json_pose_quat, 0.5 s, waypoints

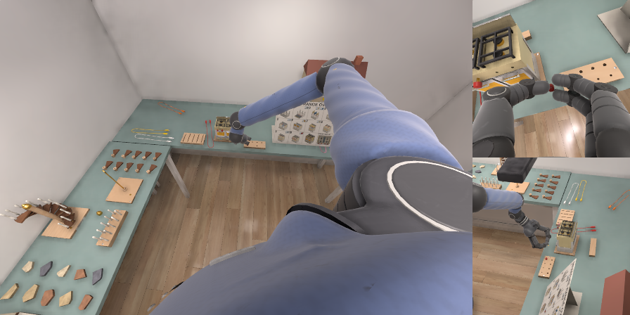R 819 -466 97, 54 -43 -73, -77 -61 -21, 3, tips 0 -14 159, 15 10 159, -15 13 161. Base. Camera 123 -45 935, 53 -29 -80, -49 -87 0
{"arm": {"position": [0.819, -0.466, 0.097], "rotation": [0.069, 0.820, -0.438, 0.363], "gripper": 0.003, "thumb": [0.000, -0.014, 0.159], "index": [0.015, 0.010, 0.159], "middle": [-0.015, 0.013, 0.161]}, "base": [0.000, 0.000, 0.000]}

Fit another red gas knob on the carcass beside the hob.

{"arm": {"position": [0.848, -0.426, 0.112], "rotation": [0.122, 0.751, -0.348, 0.548], "gripper": 0.000, "thumb": [0.000, -0.013, 0.158], "middle": [-0.015, 0.010, 0.159]}}
